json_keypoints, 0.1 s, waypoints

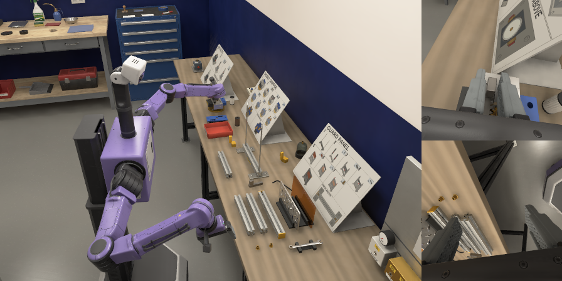R 417 -419 117, 32 29 -90, -94 -1 -34, 94. L 441 837 85, -14 83 -53, 99 17 0, 21. Base. Camera 365 -1338 1138, 2 84 -54, 100 -4 -2
{"right": {"points": [377.7, -453.0, 224.7, 470.2, -417.7, 136.2, 363.1, -419.4, 97.0]}, "left": {"points": [458.0, 736.9, 148.9, 461.2, 840.6, 85.1, 420.5, 833.6, 85.2]}, "base": [0.0, 0.0, 0.000]}

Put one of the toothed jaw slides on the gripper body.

{"right": {"points": [377.8, -453.0, 224.7, 470.2, -417.8, 136.0, 363.1, -419.5, 97.0]}, "left": {"points": [457.6, 737.2, 149.6, 461.1, 840.5, 85.2, 420.4, 833.7, 85.3]}, "base": [0.0, 0.0, -0.001]}
